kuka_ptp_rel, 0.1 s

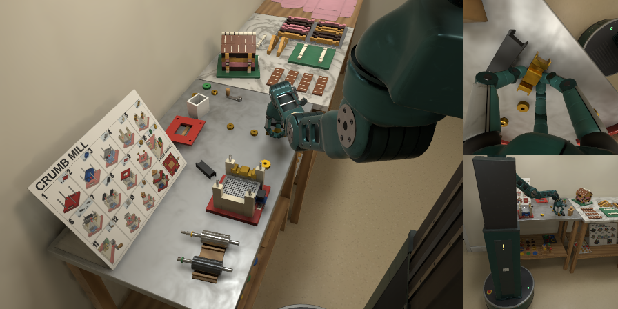R joints 61 42 42 -16 -44 -156, 348 -526 876, 0 -4 -100, -22 97 -4, 16, tips 0 -36 152, 5 3 153, -7 4 152. Torso joints 758. Base. Camera 130 437 1700, 28 -67 -69, -92 -38 0

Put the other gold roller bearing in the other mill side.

PTP_REL {A1 0.01, A2 0.08, A3 -0.18, A4 -0.01, A5 0.09, A6 0.02}
GRIP(1.2)
SET_thumb({thumb_x 0.0, thumb_y 6.0, thumb_z -1.4})
SET_index({index_x -5.9, index_y -4.0, index_z -5.0})
SET_middle({middle_x 5.8, middle_y -2.9, middle_z -4.7})
